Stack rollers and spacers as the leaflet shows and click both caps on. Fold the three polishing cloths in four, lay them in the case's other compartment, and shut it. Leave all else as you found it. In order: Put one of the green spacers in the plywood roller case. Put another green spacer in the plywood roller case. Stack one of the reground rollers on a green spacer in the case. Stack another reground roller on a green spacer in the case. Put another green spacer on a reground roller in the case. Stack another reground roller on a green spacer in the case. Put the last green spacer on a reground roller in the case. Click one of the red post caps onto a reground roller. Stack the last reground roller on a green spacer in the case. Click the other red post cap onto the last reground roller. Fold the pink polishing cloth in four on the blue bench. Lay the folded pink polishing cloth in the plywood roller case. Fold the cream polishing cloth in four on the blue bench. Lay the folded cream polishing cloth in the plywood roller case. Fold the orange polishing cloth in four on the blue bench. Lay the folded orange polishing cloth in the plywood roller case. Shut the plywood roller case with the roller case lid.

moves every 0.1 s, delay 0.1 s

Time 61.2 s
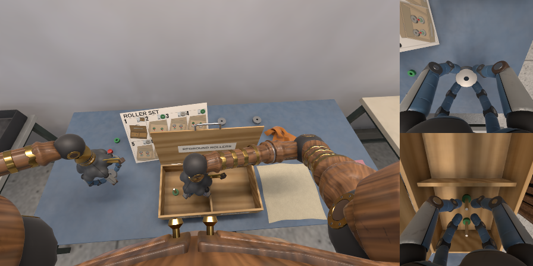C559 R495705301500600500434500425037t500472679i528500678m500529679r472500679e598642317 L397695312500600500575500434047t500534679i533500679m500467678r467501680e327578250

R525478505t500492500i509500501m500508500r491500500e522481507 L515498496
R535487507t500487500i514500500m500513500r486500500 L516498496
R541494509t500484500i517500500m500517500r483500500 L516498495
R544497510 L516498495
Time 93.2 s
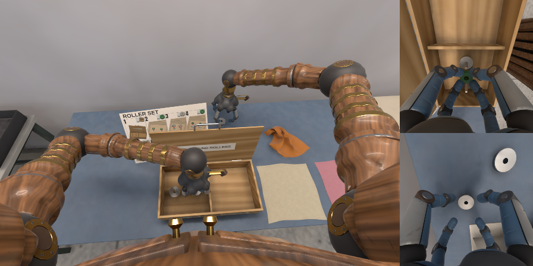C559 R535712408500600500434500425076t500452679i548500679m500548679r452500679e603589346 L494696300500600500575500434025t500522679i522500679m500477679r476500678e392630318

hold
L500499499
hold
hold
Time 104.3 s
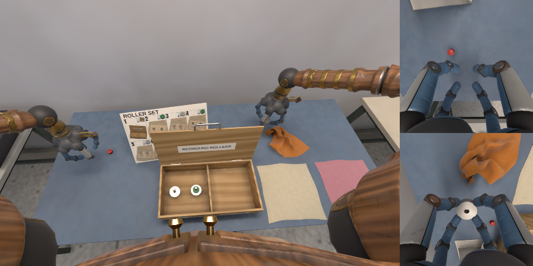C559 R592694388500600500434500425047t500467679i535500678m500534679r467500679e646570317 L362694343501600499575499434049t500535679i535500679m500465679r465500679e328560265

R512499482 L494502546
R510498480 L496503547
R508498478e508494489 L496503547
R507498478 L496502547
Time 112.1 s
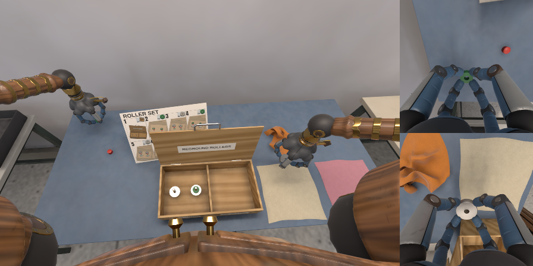C559 R603694330500600499434500425047t500467679i534500678m500534679r467500679e666561276 L356698391499600501575501434025t500523679i522500679m500478679r477500679e345576302

L505496450
L505496450
L504496451
L505496451
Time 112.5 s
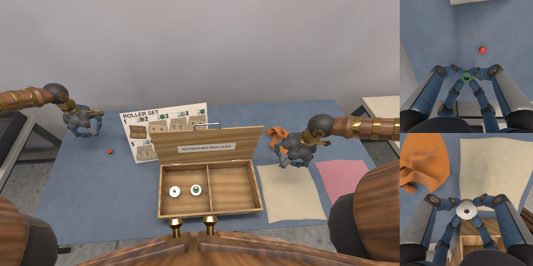C559 R603694330500600499434500425047t500467679i534500678m500534679r467500679e666562276 L358696369499600501575501434025t500523679i522500679m500478679r477500679e336568287

L505496450
L505496451e489491466
L506496452
L511497454
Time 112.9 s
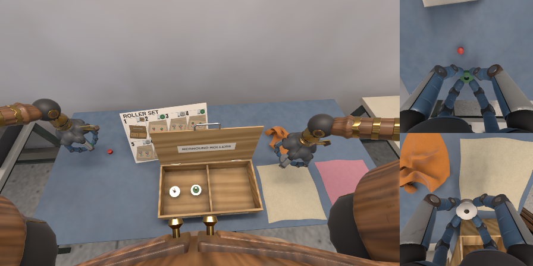C559 R603694330500600499434500425047t500467679i534500678m500534679r467500679e666562276 L360695348499600501575501434025t500523679i522500679m500478679r477500679e330562272

L516497459
L522498464
L529498468
L535498473
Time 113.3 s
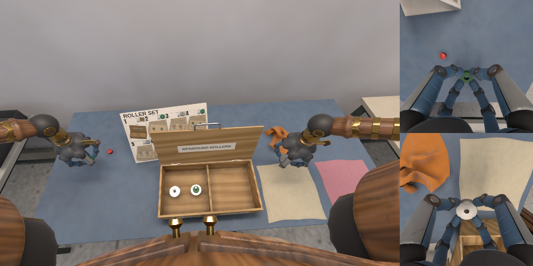C559 R603694330500600499434500425047t500467679i534500678m500534679r467500679e666562277 L369694331500600501575501434025t500523679i522500679m500478679r477500679e327558261

L540499477e499508500
L544500479e500516504
L545500480
L545499481
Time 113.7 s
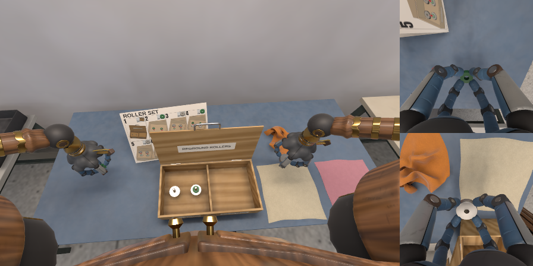C559 R603694330500600499434500425047t500467679i534500678m500534679r467500679e666562276 L387694321500600500575501434025t500523679i522500679m500478679r477500679e327562260

L546500481
L546500481
L546500481
Rr518500491 L546499482e507530520
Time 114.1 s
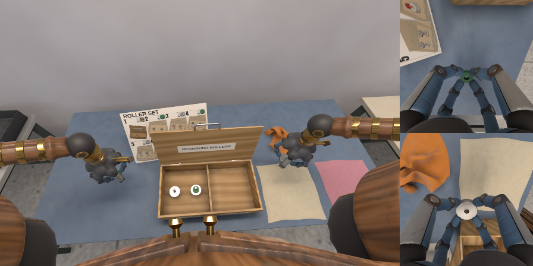C559 R602695330500600499434500425047t500467679i534500678m500534679r467500679e666562277 L407694313500600500575501434025t500523679i522500679m500478679r477500679e328570266

L546499484e511534524
L546500486e515536529
L547500489
L548500491
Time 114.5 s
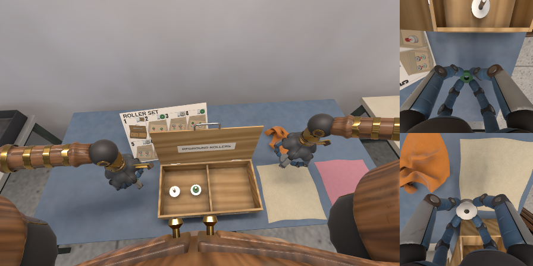C559 R603694331500600499434500425047t500467679i534500678m500534679r467501679e666561277 L428693306500600500575500434025t500523679i522500679m500478679r477500679e333585276

L549500493e528538538
L549500493e532540536
L548501492e536538536
L547504491e539537533
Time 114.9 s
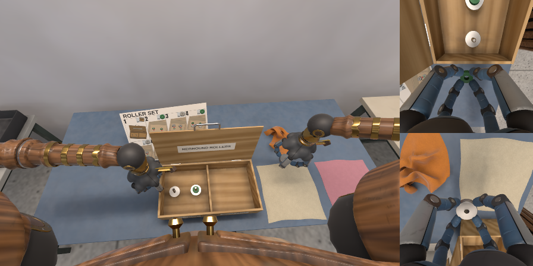C559 R602695330500600499434500425047t500467679i534500678m500534679r467501679e666562276 L449694303500600500575500434025t500523679i522500679m500478679r477500679e345602293

L544507490e540536527
L532512491e531529517
L519517494e519519508
L508518497e508511501
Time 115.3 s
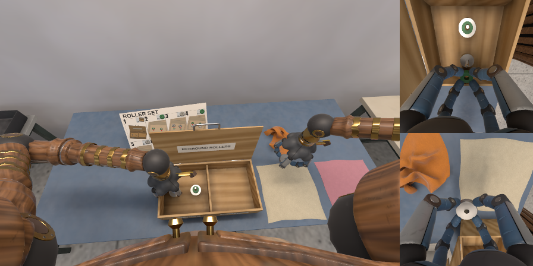C559 R602695330500600499434500425047t500467679i534500678m500534679r467501679e665562276 L466698299499600500575500434025t500523679i522500679m500478679r477500679e362617304

L501515498e502506497
L498509499
hold
hold
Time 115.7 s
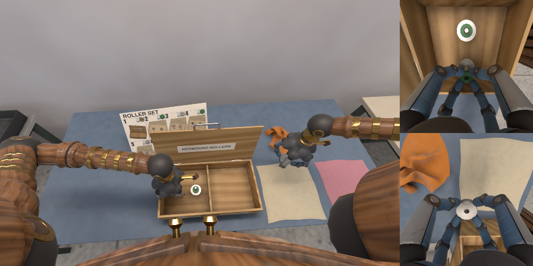C559 R602694330500600499434500425047t500467679i534500678m500534679r467501679e666562276 L467704299500600500575500434025t500523679i522500679m500478679r477500679e364621304

hold
L500500498
L500501498
L499503499
L499503499
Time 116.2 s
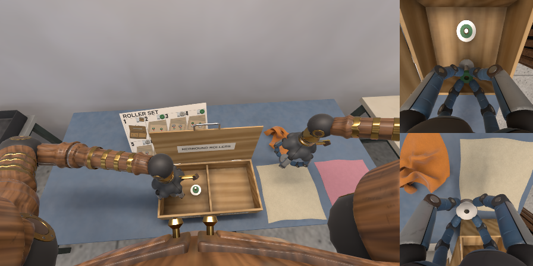C559 R602695330500600499434500425047t500467679i534500678m500534679r467501679e666562276 L467704299500600500575500434025t500523679i522500679m500478679r477500679e364621304

L499503499500500499500
L500503499
L499503499
L499503499
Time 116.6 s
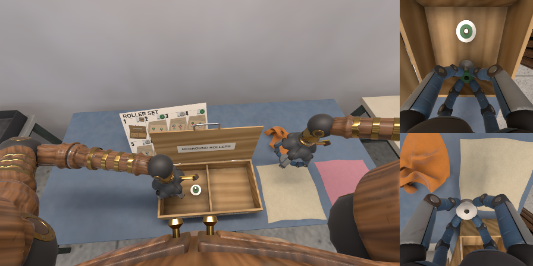C559 R602695330500600499434500425047t500467679i534500678m500534679r467501679e666562276 L468706299501600500575499434025t500523679i522500679m500478679r477500679e364621304

L499503500
L499502500
L499502499
L499503498
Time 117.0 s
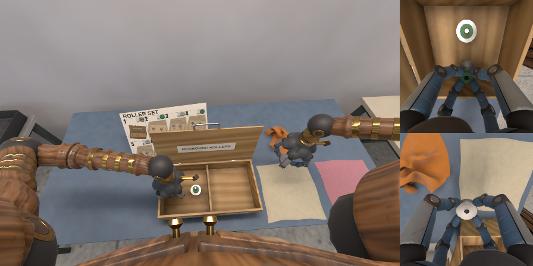C559 R602695330500600499434500425047t500467679i534500678m500534679r467501679e666562276 L467707299500600500575500434025t500523679i522500679m500478679r477500679e364621304

L500503499
L500503499
L499503499
L499503499
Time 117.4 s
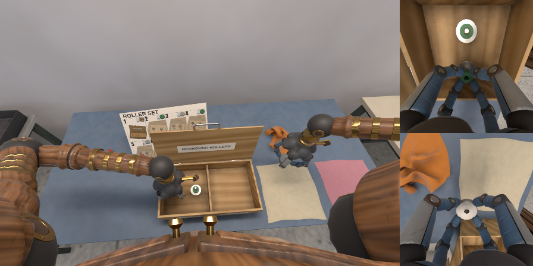C559 R602695330500600499434500425047t500467679i534500678m500534679r467501679e666562276 L468708299500600500575500434025t500523679i522500679m500478679r477500679e365622304

L499503499
L499503498
L499503498
L499503499
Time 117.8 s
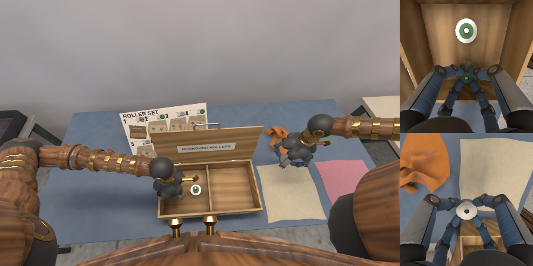C559 R602695330500600499434500425047t500467679i534500678m500534679r467501679e666562276 L468710299500600500575500434025t500523679i522500679m500478679r477500679e365622303

L499503499
L499502499
L499502499
L500503499
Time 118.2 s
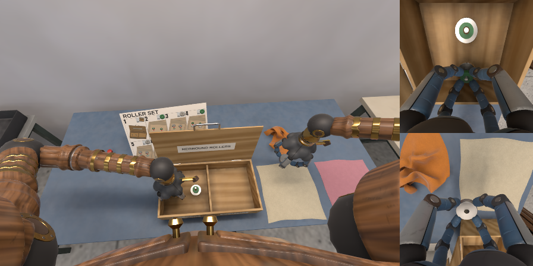C559 R602695330500600499434500425047t500467679i534500678m500534679r467501679e666562276 L467711299500600500575500434025t500523679i522500679m500478679r477500679e365622303

L500503499e501503498
L499503499e500503498
L499503499e500502499
L499503499
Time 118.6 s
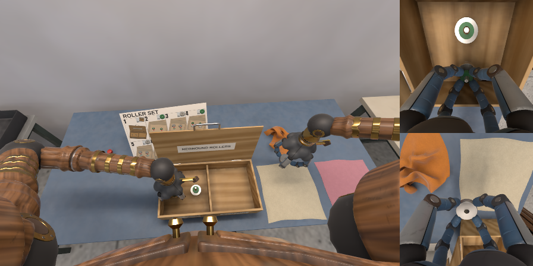C559 R602694330500600499434500425047t500467679i534500678m500534679r467501679e666561276 L468713299500600500575500434025t500523679i522500679m500478679r477500679e365623303

L499503499
L499503499
L499502499
hold
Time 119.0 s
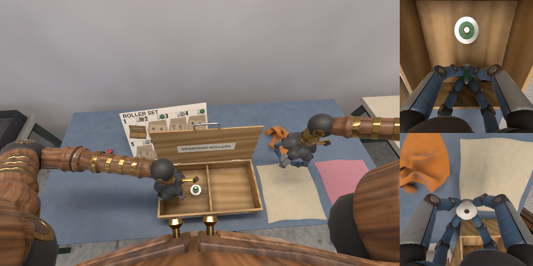C559 R602694330500600499434500425047t500467679i534500678m500534679r467501679e666561276 L467714299501600500575500434025t500523679i522500679m500478679r477500679e365623302

hold
Lt500492496i488501494m501514493r512500494
Lt500497499i496500498m500505498r504500498
Lt500501500i501500500m500499500r499500500
Lt500501500i501500500r499500500
Lt500502500i502500500m500498500r498500500
Lt500502499i502500499m500498499r498500499
Lt500504499i504500499m500496499r496500499
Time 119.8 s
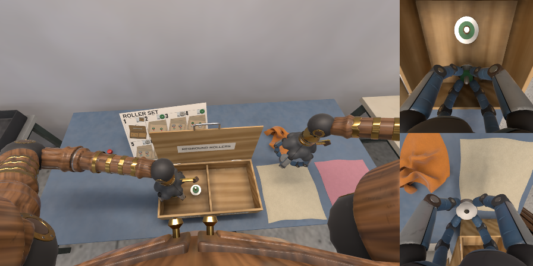C559 R602694330500600499434500425047t500467679i534500678m500534679r467501679e666561276 L467714299501600500575500434030t500525679i525500679m500476680r475500679e365623302

Li504500500m500496500r497500500
Lt500502500
Lm500498500
hold
hold
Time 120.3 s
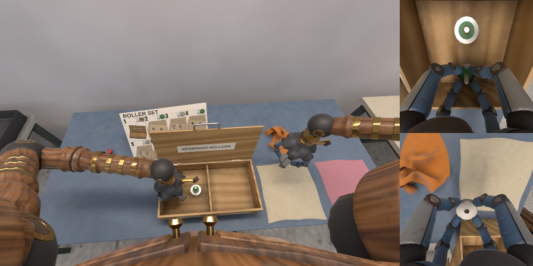C559 R602694330500600499434500425047t500467679i534500678m500534679r467501679e666561276 L467714299501600500575500434038t500529678i529500679m500471679r472500679e365623302

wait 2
R496498494501500500500 L500493499
R492498488 L500485499
R489498482 L499478499e499493504
R485498478 L498472499e498492504
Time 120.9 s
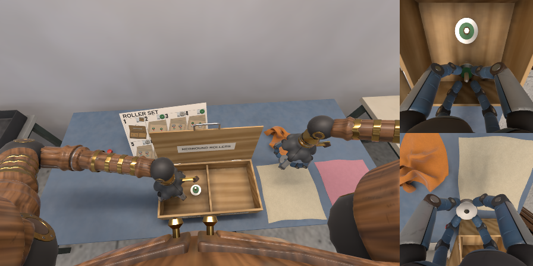C559 R601694328500600500434500425047t500467679i534500678m500534679r467501679e666562275 L468711299501600500575499434038t500529678i529500679m500471679r472500679e365622303

R479498475 L493468499500501501500e494488504
R473498475 L487468501e489483501
R468498480 L477477503e479477493
R464498487 L466486504t500503500i503500500m500497500r496500500e470472484
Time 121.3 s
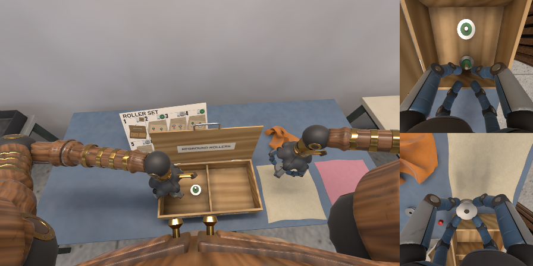C559 R592694318500600501434500425047t500467679i534500678m500534679r467501679e666567273 L465698300500600500574500433038t500529678i529500679m500471679r472500679e361617304

R461498492 L458493505t500504500i504500500m500496500e465467476
R459498494 L455497505e464464471
R458498494 L454499506e466464468
R459498494 L454499506
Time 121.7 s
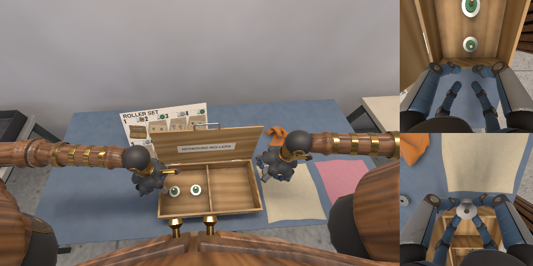C559 R576694314500600500434500425047t500467679i534500678m500534679r467501679e663578282 L448694302500600500574500433045t500532678i532500679m500468679r468500679e347603294

R460498495 L454499506
R460498495 L454499508
R460498494 L455500510e481467469
R460498494 L456500511
